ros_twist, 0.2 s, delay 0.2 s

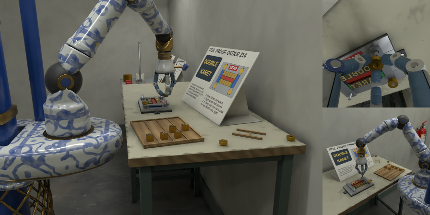R 428 315 79, 1 0 -100, -84 -55 -1, 20, tips 0 -18 146, 15 9 146, -16 9 146. Base. Camera 236 -938 359, 13 96 -26, 99 -14 -2

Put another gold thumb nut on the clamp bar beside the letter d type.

twist: {linear: {x: -0.001, y: 0.000, z: -0.023}, angular: {x: 0.00, y: 0.00, z: 0.00}}
gripper: {position: 0.005}
thumb: {thumb_x: 0.000, thumb_y: 0.000, thumb_z: 0.000}
index: {index_x: 0.000, index_y: 0.000, index_z: 0.000}
middle: {middle_x: 0.000, middle_y: 0.000, middle_z: 0.000}
cmd_vel: {linear: {x: 0.000, y: 0.000}, angular: {z: 0.00}}
